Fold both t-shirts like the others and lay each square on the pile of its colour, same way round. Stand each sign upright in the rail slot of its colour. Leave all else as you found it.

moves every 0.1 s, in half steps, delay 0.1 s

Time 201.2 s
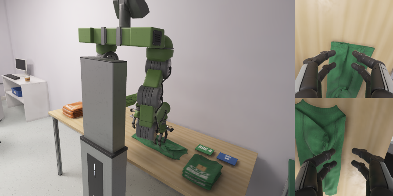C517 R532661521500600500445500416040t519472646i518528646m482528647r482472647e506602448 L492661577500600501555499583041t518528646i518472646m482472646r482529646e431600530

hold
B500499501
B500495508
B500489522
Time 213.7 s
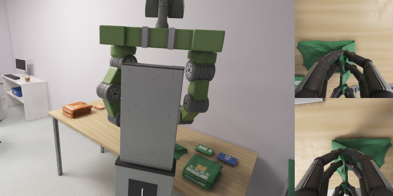C517 R546654563496600495574500433000t519491647i518507647m482508647r482490648e563600491 L524655538505600505426500567000t519505646i518495647m482490646r482508647e467602480

B473453500
B478461500
B483470499
B489481499
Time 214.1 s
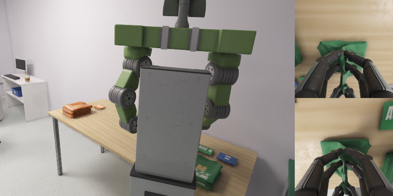C517 R564654548495600495574500433000t519491647i518507647m482508647r482490648e581600476 L541655522504600505426500567000t519505646i518495647m482490646r482508647e485602465

hold
hold
hold
hold
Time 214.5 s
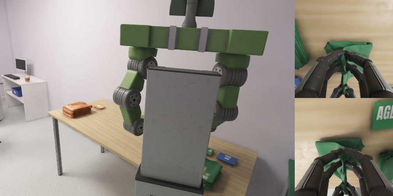C517 R568654544496600495574500433000t519491647i518507647m482508647r482490648e585600472 L545655519505600505426500567000t519505646i518495647m482490646r482508647e489602461

hold
hold
hold
hold
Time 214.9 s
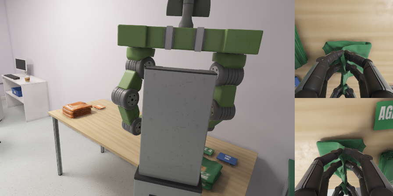C517 R567655545496600495574500433000t519491647i518507647m482508647r482490648e585600472 L545655519505600505426500567000t519505646i518495647m482490646r482508647e488602461

hold
hold
R501504496 L501504496
R507510490501500502500 L509510490502500501500
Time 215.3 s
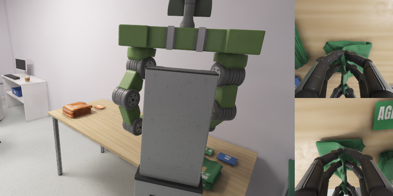C517 R568655545496600495574500433000t519491647i518507647m482508647r482490648e585600472 L545655519505600505426500567000t519505646i518495647m482490646r482508647e489602461

R512514487 L513514485504498501500
R515518486501498504500 L515516484504498501500
R517522486501498504500 L515520486504498501500
R516524488503500505500 L515524486503498503500
